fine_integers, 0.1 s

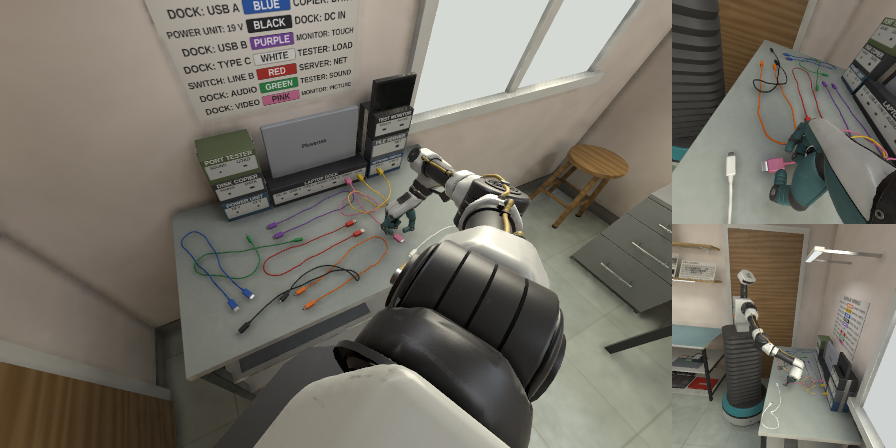R 213 -587 820, -22 20 -95, 65 76 0, 16, tips 17 25 106, 17 69 107, 6 44 80, -10 40 66, -22 39 59. Base. Head -50 50. Camera 45 -67 1493, 40 -49 -78, -77 -64 1
21304,-58711,81981,-9868,-26789,-1567,1626,1704,2518,10604,1720,6852,10737,601,4437,7957,-977,4017,6562,-2166,3948,5948,0,0,0,-8799,8757

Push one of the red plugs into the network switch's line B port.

21929,-59146,82727,-9867,-26778,-1555,1598,1698,2516,10604,1715,6813,10732,604,4406,7801,-982,4008,6520,-2186,3965,5913,-6,2,-1,-8775,8750
